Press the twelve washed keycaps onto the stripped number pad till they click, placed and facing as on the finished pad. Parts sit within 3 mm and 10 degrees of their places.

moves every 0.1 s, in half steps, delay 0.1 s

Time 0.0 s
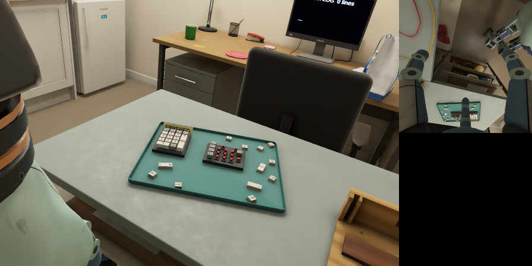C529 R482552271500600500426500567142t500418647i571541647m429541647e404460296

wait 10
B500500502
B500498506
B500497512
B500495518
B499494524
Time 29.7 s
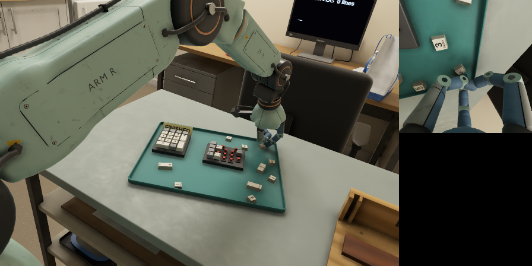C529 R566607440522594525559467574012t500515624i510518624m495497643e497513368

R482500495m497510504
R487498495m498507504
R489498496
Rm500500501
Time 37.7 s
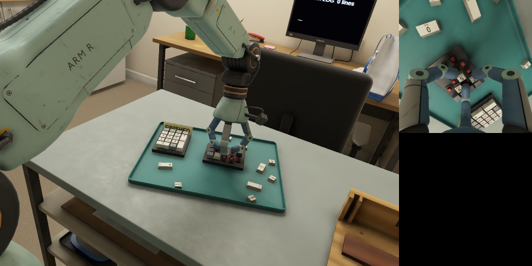C529 R533603415499597477403493476029t500477633i519511632m481512633e485502370

R463486462508532492500
R439492437515550489500
R421498419519564489500
R412512410520570491500
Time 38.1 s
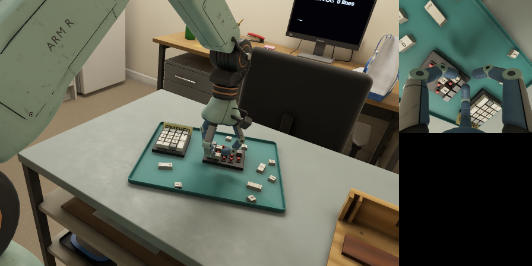C529 R523601405500599485400500504029t500477633i519511632m481512633e478490364

R415526413517568495500
R430530426514558498500
R450526446511542500500
R474516472504522500500
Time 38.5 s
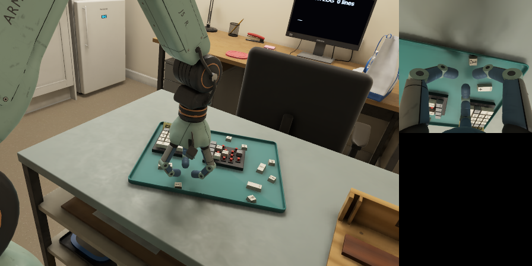C529 R506606389500600499413501548029t500477633i519511632m481512633e467476353

R491506491
hold
hold
hold
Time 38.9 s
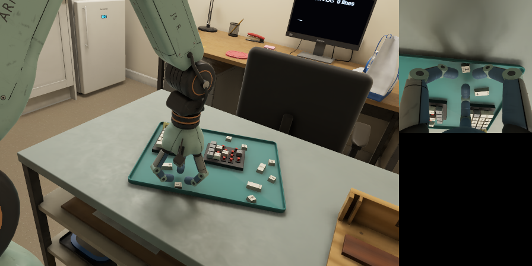C529 R504607387500600500416500554029t500477633i519511632m481512633e466475351

R499510498
R499518498
R497518499501502502500
R498512501
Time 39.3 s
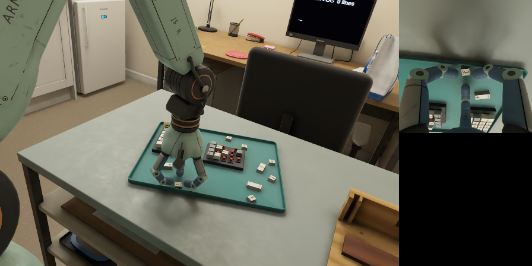C529 R504609387500600500416500554029t500477633i519511632m481512633e466476353

R500506500500500500500
hold
hold
Rt500506500i496498500m505497500
hold
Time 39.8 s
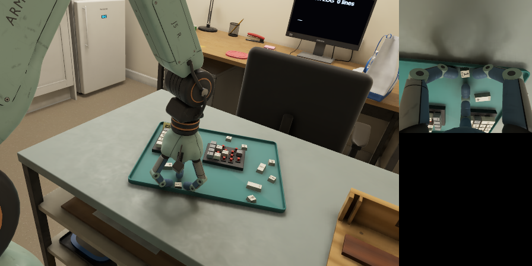C529 R504610387500600500416500554029t500477633i519511632m481512633e467477353

Ri496498500
Rt500504500i496498500m505497500
Rt500503500i496498500
Rt500504500i496498500
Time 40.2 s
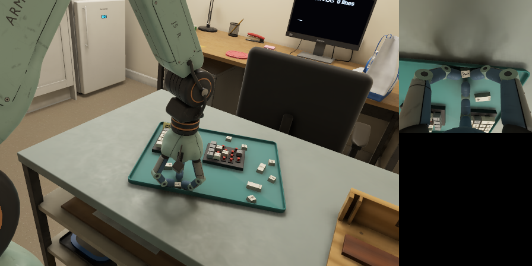C529 R504610387500600500416500554018t500483633i515509632m486509633e467477353

Rt500500498i498498498m501499498
Rt500500498
hold
R500492500
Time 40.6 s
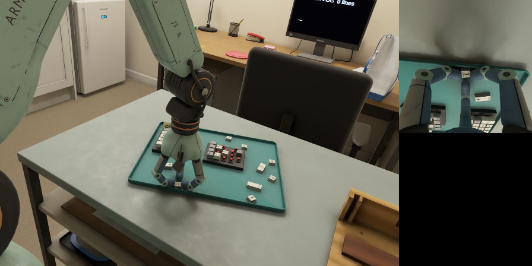C529 R504610387500600500416500554016t500483633i514509633m489507632e467477353

R503482503
R517478514500502500500
R534476528500506500500
R554472544500508500500
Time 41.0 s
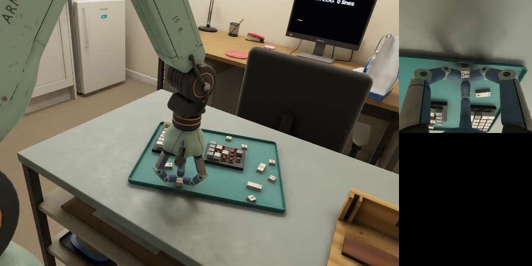C529 R505607388500600500416500555016t500482632i514509632m488507631e467476352

R568470555500510500500
R575478561500510500500
R579486566500510500500
R579496566502512499500
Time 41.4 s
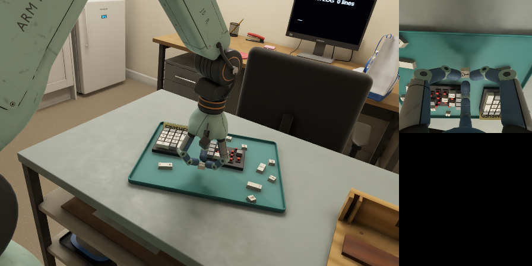C529 R519601399499600500420500560016t500482632i514509632m488507631e474480355

R574504559502510499500
R558510547502508499500i500498499
R545512537502506499500
R524508520
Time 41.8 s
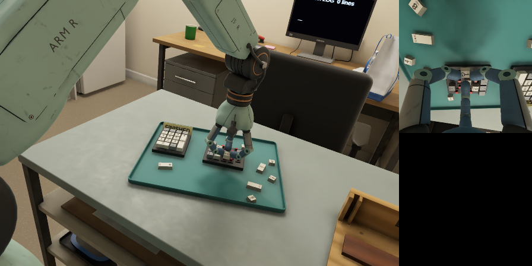C529 R535602411499600500425499566016t500482632i514509632m488507631e484490361

R507502506
hold
hold
hold
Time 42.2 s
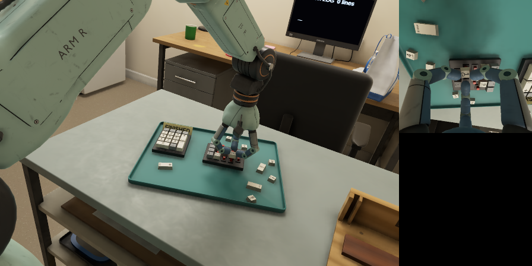C529 R538603413499600500426499567016t500483632i515508632m488507631e486493362

R498506501499506498500
R497512503498510496500
R499514503
R500510500
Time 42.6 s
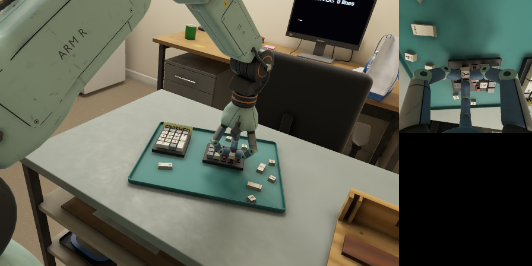C529 R538604414501600500428501570016t500483632i515508632m488507631e486494363

hold
hold
hold
Rt500501500i500499500
R500500500500498500500t500499500i499500500
